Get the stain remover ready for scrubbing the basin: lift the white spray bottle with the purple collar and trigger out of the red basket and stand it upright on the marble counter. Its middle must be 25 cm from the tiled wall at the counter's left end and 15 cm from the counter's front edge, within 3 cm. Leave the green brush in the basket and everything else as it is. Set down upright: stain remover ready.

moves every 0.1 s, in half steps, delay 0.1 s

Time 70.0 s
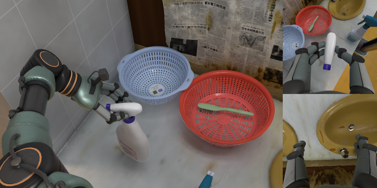C550 R675696301500600500413500549126t500425646i512574647m488574647e639663235 L467676377567574504505501400018t500518645i512483646m488483646e449616300

L487556487
L495544490
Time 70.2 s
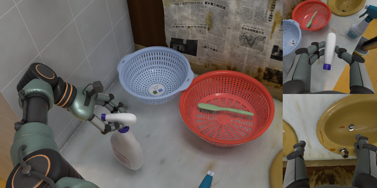C550 R675696301500600500413500549126t500425646i512574647m488574647e639663235 L464684375567574503504501400018t500518645i512483646m488484646e452622301

L500532493
L501518494
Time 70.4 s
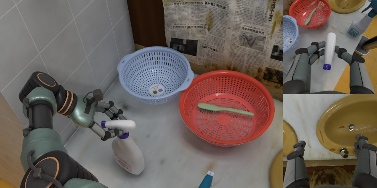C550 R675696301500600500413500549126t500425646i512574647m488574647e639663235 L463691375567574503504500400018t500518645i512483646m488484646e457627303

L503508495
hold
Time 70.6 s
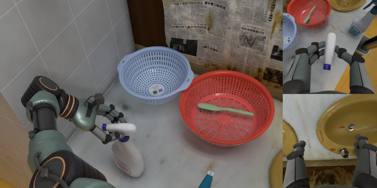C550 R675696301500600500413500549126t500425646i512574647m488574647e639663235 L463693375567574503504500400018t500518645i512483646m488484646e457627304

hold
Lt500475488i500520492m500519492
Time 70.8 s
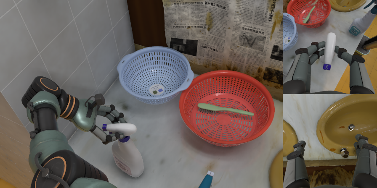C550 R675696301500600500413500549126t500425646i512574647m488574647e639663235 L463693375567574503504500400018t500518645i512483646m488484646e458627304

hold
L502500497t500481492i500515494m500515494
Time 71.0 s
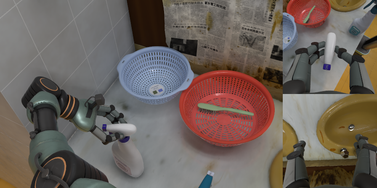C550 R675696301500600500413500549126t500425646i512574647m488574647e639663235 L463693375567574503504500400018t500518645i512483646m488484646e458627304

Lt500493498i500505499m500505499
Lt500501500i500499500m500499500
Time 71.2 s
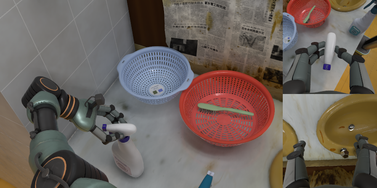C550 R675696301500600500413500549126t500425646i512574647m488574647e639663235 L463693375567574503504500400018t500518645i512483646m488484646e458627304

Lt500502500i500498500m500498500
Lt500503500i500497500m500497500
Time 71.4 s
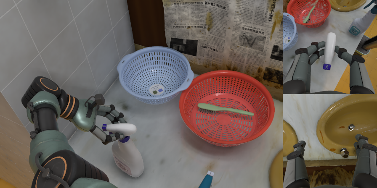C550 R675696301500600500413500549126t500425646i512574647m488574647e639663235 L463693375567574503504500400020t500519645i512481646m488482646e458627304

Lt500504500i500496500m500496500
Lt500507500i500494500m500493500
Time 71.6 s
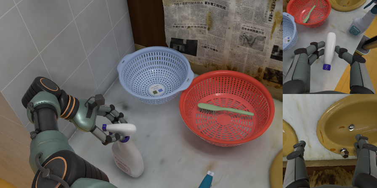C550 R675696301500600500413500549126t500425646i512574647m488574647e639663235 L463693375567574503504500400023t500521645i512480646m488481646e458628304

L502496497500500500500
hold
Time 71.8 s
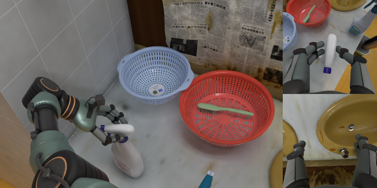C550 R675696301500600500413500549126t500425646i512574647m488574647e639663235 L463694375567574503504500400029t500524645i512477646m488478646e458628304

hold
L500494496t500504500i500495500m500495500
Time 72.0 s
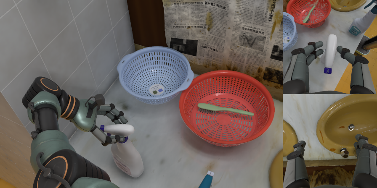C550 R675696301500600500413500549126t500425646i512574647m488574647e639663235 L463693375567574503504500400035t500527645i512474646m488475646e458628304

L500486496t500512500i500487500m500487500
L499476495t500516500i500484500m500484500
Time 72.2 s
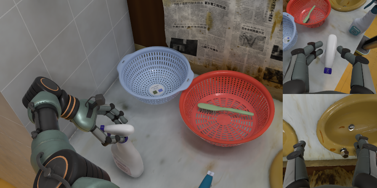C550 R675696301500600500413500549126t500425646i512574647m488574647e639663235 L463693375567574503504500400038t500528645i512473646m488473646e458628304

L499462495
L497448493
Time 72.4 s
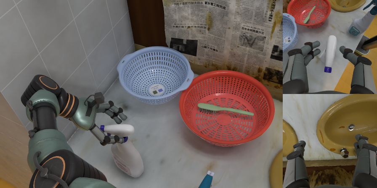C550 R675696301500600500413500549126t500425646i512574647m488574647e639663235 L463691375567574503504500400056t500537645i512464647m488464647e457627303

L491432495m500497500
L487422494
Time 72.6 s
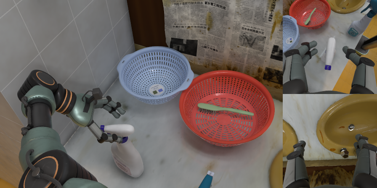C550 R675696301500600500413500549126t500425646i512574647m488574647e639663235 L462684375567574503504500400068t500544645i512458646m488458646e452620301

L483426494
L478436494
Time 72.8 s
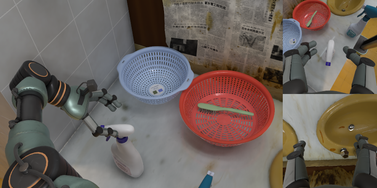C550 R675696301500600500413500549126t500425646i512574647m488574647e639663235 L461678375567574503504500400069t500544645i512458646m488458646e450617300

L478448494
L483464494
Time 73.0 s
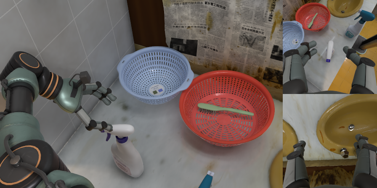C550 R675696301500600500413500549126t500425646i512574647m488574647e639663235 L458671375567574503504500400069t500544645i512458646m488457647e449612300

L490478494
hold
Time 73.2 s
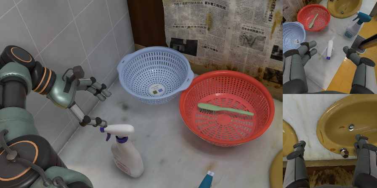C550 R675696301500600500413500549126t500425646i512574647m488574647e639663235 L456667375567574503504500400069t500544645i512458646m488457647e449610301

hold
hold
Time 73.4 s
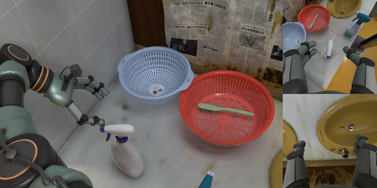C550 R675696301500600500413500549126t500425646i512574647m488574647e639663235 L455666374567574503504500400069t500544645i512458646m488457647e448610301

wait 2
L504496493
hold
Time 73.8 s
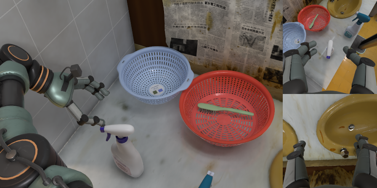C550 R675696301500600500413500549126t500425646i512574647m488574647e639663235 L455666374567574503504500400069t500544645i512458646m488457647e448610301

hold
hold
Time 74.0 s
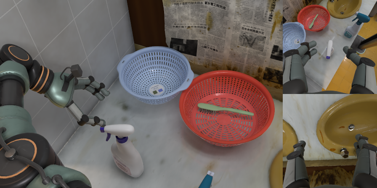C550 R675696301500600500413500549126t500425646i512574647m488574647e639663235 L456666374567574503504500400069t500544645i512458646m488457647e448609300

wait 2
L501498494
hold
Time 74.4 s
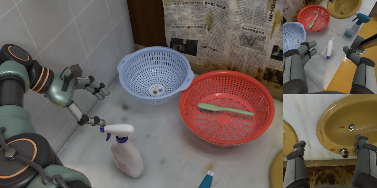C550 R675696301500600500413500549126t500425646i512574647m488574647e639663235 L456666374567574503504500400069t500544645i512458646m488457647e448609300

hold
hold
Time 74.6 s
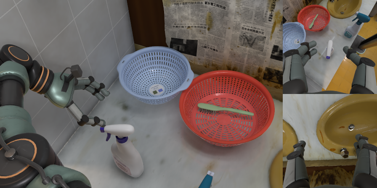C550 R675696301500600500413500549126t500425646i512574647m488574647e639663235 L456666374567574503504500400069t500544645i512458646m488457647e448609300

hold
hold
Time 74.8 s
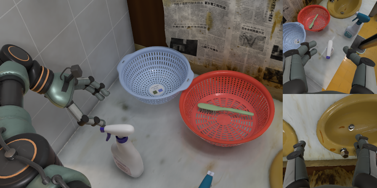C550 R675696301500600500413500549126t500425646i512574647m488574647e639663235 L456666374567574503504500400069t500544645i512458646m488457647e448609300

hold
hold
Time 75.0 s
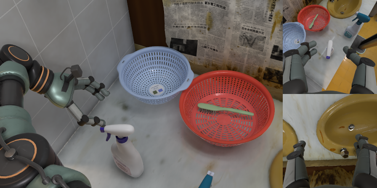C550 R675696301500600500413500549126t500425646i512574647m488574647e639663235 L456666374567574503504500400069t500544645i512458646m488457647e448609300

hold
hold
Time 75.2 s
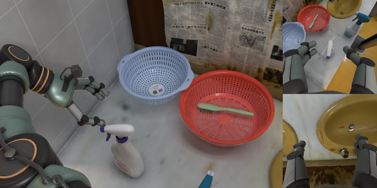C550 R675696301500600500413500549126t500425646i512574647m488574647e639663235 L456666374567574503504500400069t500544645i512458646m488457647e448609300

done
